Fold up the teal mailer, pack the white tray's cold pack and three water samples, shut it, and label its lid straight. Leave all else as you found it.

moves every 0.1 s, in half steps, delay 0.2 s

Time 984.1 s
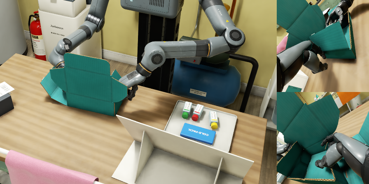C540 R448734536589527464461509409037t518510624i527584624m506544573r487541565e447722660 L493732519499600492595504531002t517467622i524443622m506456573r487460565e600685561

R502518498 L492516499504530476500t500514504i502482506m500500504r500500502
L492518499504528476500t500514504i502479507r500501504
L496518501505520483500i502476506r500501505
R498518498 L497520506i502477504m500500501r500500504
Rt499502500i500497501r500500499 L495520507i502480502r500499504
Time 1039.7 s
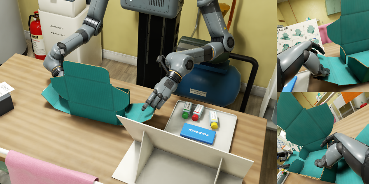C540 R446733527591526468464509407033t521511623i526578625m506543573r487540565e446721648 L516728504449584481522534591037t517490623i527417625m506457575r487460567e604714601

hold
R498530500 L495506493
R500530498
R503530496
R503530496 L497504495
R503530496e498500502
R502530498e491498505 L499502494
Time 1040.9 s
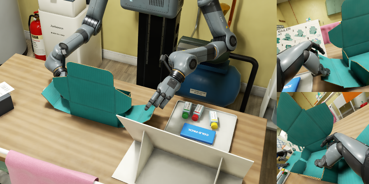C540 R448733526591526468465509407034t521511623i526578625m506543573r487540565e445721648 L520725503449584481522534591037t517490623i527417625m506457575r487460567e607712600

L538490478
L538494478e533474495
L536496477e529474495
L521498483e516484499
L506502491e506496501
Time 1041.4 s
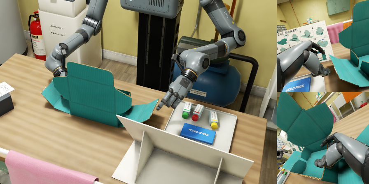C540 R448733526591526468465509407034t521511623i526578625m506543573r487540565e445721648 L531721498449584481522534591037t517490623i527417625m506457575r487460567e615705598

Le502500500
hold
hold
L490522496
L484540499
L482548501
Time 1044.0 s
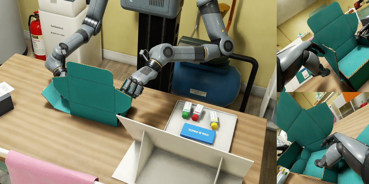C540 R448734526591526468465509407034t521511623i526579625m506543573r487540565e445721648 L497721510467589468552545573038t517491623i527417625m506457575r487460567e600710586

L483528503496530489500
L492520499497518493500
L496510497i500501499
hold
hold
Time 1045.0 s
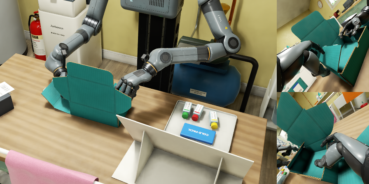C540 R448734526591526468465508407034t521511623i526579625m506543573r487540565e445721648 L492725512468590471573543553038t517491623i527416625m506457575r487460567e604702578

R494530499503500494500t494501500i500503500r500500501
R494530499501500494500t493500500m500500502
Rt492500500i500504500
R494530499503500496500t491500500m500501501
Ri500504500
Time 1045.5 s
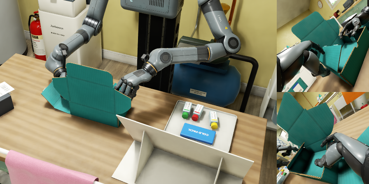C540 R448734526591526467464506407032t521512624i526579625m506543575r487540567e445721648 L492725512468590471573543553038t517491623i527417625m506457575r487460567e604702578

Rt490499499
hold
Rt490498498
L495508495500502498500i500503501
Rt489498499 L491516493502504490500
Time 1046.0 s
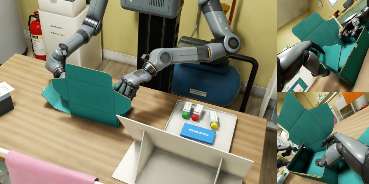C540 R448733525591526467464506407033t519513624i527581625m506544575r487540567e445721648 L492725512468590471573543553038t517491623i527417625m506457575r487460567e604702578

Rt489497499 L487524492503506482500t500497500i499504500
Rr500499500 L487526490508508475500t501496500m500500499
Rt489497499m500501500 L489524490515510472500t501489500i499511499m500500497r500500497
L491520491519514473500t501480498i498520497
Rt489497498 L493518493518520475500t501480497i498521496m500500497r500500497
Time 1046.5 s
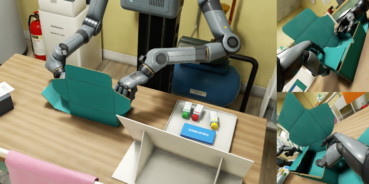C540 R448733525591527467464506407034t518512624i527581625m506544575r487540567e445721648 L490729512479595475581531550034t517488623i527419625m506457575r487460567e602699573

Rt489498498 L493514495518522475500t502476494i498524493m500500497r500500497
Rr500500501 L493512495516522476500t503483496i499514496m500500497r500500497
Ri500501500 L490510496512526478500t502485497i499510498m500500497r500500497
Rt488498499m500500501 L490510496507528479500t502489498i500503501m500500497r500500497
L490514496505530479500t502493499i500500501m500500497
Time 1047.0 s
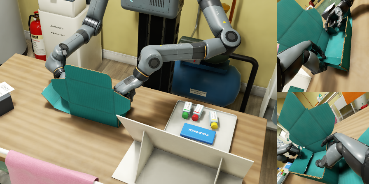C540 R448733525591527467464506407035t518512623i527582625m506544575r487540566e445721648 L491732512499600492593504536006t516471621i525442621m506456570r487459562e596686559

L492516497503530478500i500499501m500500497r500499497
L495516495503530478500t501498500i500497501m500500497
L497516495505528481500t501496499i500499500m500499498
Rt488498498i500500499r500501501 L499512496504516488500t502491498i500507498r500499500
Ri500500499 L503510494t502487497i499513496r500499500e499490496
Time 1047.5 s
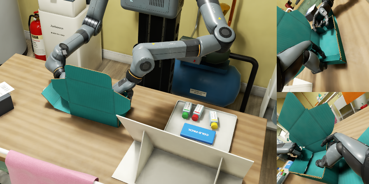C540 R448733525590527467464507407035t517512624i527582625m506544575r487540567e445721648 L490733512516598493598484509007t516470622i525438623m506456565r487459558e588679552

R495534503i500501500 L507506495500500498500t502484495i499517494r500499499e508492499
L509506497i499518493m500500499
Rt488497498m500499500 L507506497t502487496i499519493
Lt502491498i499516495
Rr500499500 Lt501494499i499514496
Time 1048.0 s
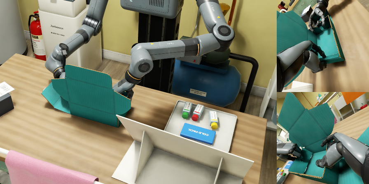C540 R448733525590527467464507407033t517512624i527580625m506544575r487541567e445721648 L491734512519598493598482503003t516465621i525436624m506455564r486457557e586677551

Rm500500499 Lt501497500i499512497
Rt488496498m500501499 Lt501496499i499515495
Ri500503500 Lt502485494i498525489m500500501r500500501
Lt503478490i497531484
Lt503478490
Rm500500501 Lt504477490i497532484r500500499
Lt504478491m500499499
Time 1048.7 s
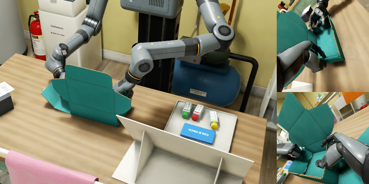C540 R448733525590527467464507407034t517511623i527580625m506544574r487540566e445721648 L492733512519598493598481504001t516464621i525437624m506456564r486457557e587677551

Rr500500501 L499506494
Rt488498499
L501506494500500500500t504480492i498527487
L503506492503498509500t503484494i498523490
Rr500499501 L505508493507498517500t503488496i498520492
Rm500501501 L505510495509500522500t503490497i499518493
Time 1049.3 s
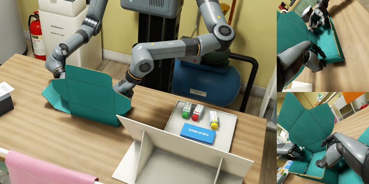C540 R448733525591527467464507407035t517511624i527581625m506544575r487540567e445721648 L492733513517598493599483504000t515463621i525439624m506455563r486457556e587677551

L505510495507500519500t503492498i499516494
L503510494504498511500t503494499i499515495
Rt488499498 Lt503495499i499514495
L501510496502500500500i499513495
Lt502495498
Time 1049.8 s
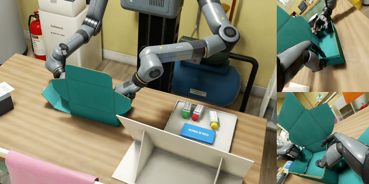C540 R448733525590527467464507407035t517511624i527581625m506544575r487540567e445721648 L492734512502600499600498504001t516464622i525439624m506455563r486457556e592680554

Lt502496499
Rr500500499 Lt503491497i499517493
Lt504481492i498526487m500501501r500500501
Lt504477490i497530484
Lt504477490
Li498530484m500500499
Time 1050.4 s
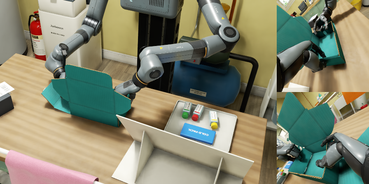C540 R448733525590527467464507407034t517512624i527581625m506544575r487540567e445721648 L492734512501600499600499503000t516464622i525440624m506455564r486457556e592680554

Lr500500499
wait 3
Rr500499500
Rm500499500
Rm500499500
hold
Rt488498498m500501500
Lt506480492i498527486
Rr500500501 L501516496t505484494i498523489
L501524496t504487496i498521491
L501530496t504489497i499519492
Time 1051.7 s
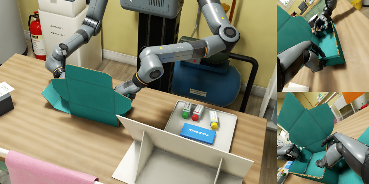C540 R448733525590527467464507407034t517512623i527581625m506544575r487540566e445721648 L492734513501600499600499504000t515463621i525440624m506455563r486457556e592680554

L501538496t504490497i499517493
Rt488497499 L503542496t504490497i499515494
L505542497t503488496i499511496
Rm500500499 L505540497i499509497
Rt488497498m500499499r500499500 Lt503488496m500500501
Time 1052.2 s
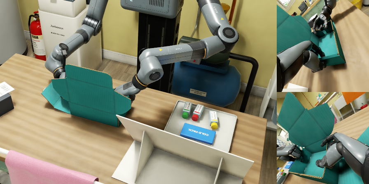C540 R448733525590527467464507407034t517512624i527582625m506544575r487540567e445721647 L491736512500600498600500503000t515465622i524445622m506455562r486457556e592681555

hold
Ri500500501
hold
Rt488496498 L507538497t503489497i499507498
R495534503t494499499i500500499
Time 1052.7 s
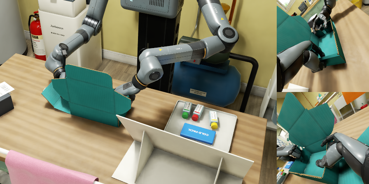C540 R448733525591527467464507407034t517512624i527582625m506544575r487540567e445721647 L491736512500600497600500503000t515465622i524445622m506455562r486457556e592681555

Rt499508500i500493499m500500499r500500499
Rt500516498i499485497m500500497r500500497
Ri499485498 L507540497
Rt498505499i499491499m500500497r500500497 L507548497
Rt497497500i500498500m500500497r500500497 L507556497
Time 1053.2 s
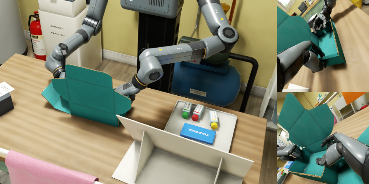C540 R448733526590527467464506407023t520521623i526576624m506544573r487540565e445721648 L491736512500600497600500503000t515466622i524446622m506455562r486457556e592681555

R498530498t496493501i501504501m500500497r500500497 L509556497
Rt495492501i500506501m500500497r500500497
Rt495492501i500506501m500500497r500501498
Rt495493500m500499499r500501500
Rt495494500i500505500m500499500r500500502
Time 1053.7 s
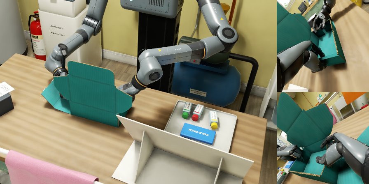C540 R448734526591526467464506407022t522521623i526573625m506545569r487541560e445721648 L491737512500600495600500503000t514467622i524448622m506454561r486457556e592682555

Rm500499502r500500503
Rt495495500i500505500r500499503
Rm500499502r500500503
Rm500499502r500500503
Rr500500503
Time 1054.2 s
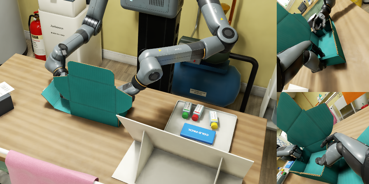C540 R448734526591526467464506407026t521517624i526576625m506544570r487541562e445721647 L491737512500600495600500502000t514467622i524448622m506454561r486457556e591682555

Rm500500502
L509548497t504486496i499506498
Rt495496500 L509544497t506477491i499514492m500501503r500500501
R494528497 L509538497t506473489i499517490m500501502
R496520497r500500501 L509536497t506471488i498519489
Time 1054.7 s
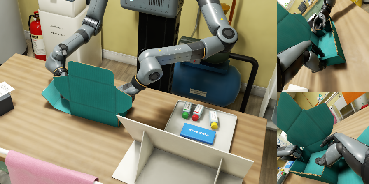C540 R448734526591526467464506407027t521517624i526577625m506544572r487541564e445721648 L491737512501600495600500503000t514467622i524448622m506454561r486457556e591682555

R496508497
R498496498
R499484496t497497499
R497456495500502498500i500501500m500499501r500500501
R488430496502502500500t500498500i500502500
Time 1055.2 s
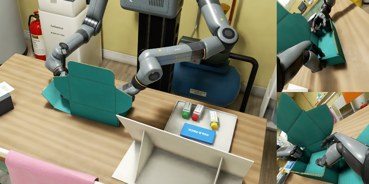C540 R448732526591526467464508407031t518514624i526579625m506544573r487541565e445721648 L491737512501600496600499503000t513466622i524449621m506454562r486457556e592682555

R467436505504502511500m500500502r500500502
R445456516506504523500
R434474522507504530500
R431486524507506532500
R432490522509506532500
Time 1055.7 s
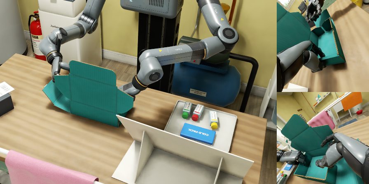C540 R440717530586537465460506408034t517512624i527581625m506544575r487541567e440719651 L491737512501600496600500503000t513466622i524449621m506454562r486457556e592682555

R432490522509506532500
R434492522509504532500
R434496522509506532500
R434504518509506532500
R437514516509506532500
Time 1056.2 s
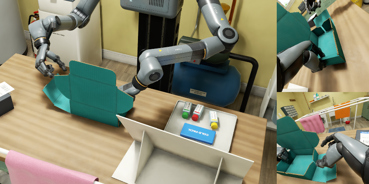C540 R421714538569564465455500411035t517512624i527581625m506544575r487541567e429714656 L491737512501600496600499503000t513466622i524449621m506454562r486457556e592682555

R437526516509506532500
R437532516509506532500
R449552512508504524500
R467574505504502513500
R482562501
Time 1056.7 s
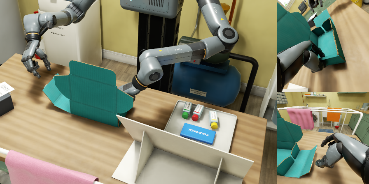C540 R403720544545583467450492413035t517512624i527581625m506544575r487541567e423710661 L491737512501600496600499503000t513466622i524449621m506454562r486457556e592682555

hold
R499508494
R501504494502500500500
R499504494
R499506494
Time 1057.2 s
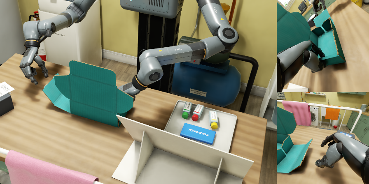C540 R400729545542585468450492414035t517512624i527581625m506544575r487541567e424711663 L491737512501600496600499503000t513466622i524449621m506454561r486457556e592682555

R506516489
R513526484
R515532480
R517534480
R527528480
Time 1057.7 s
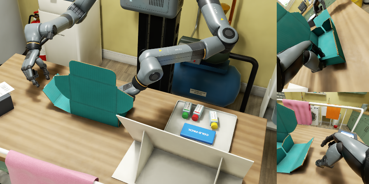C540 R402732544542585468450492414035t517512624i527581625m506544575r487541567e425712663 L491737512501600496600499503000t513466622i524449621m506454562r486457556e592682555

R538522478500498502500
R547520475
R548518475502498502500
R544502477498498510500
R540478480495498519500
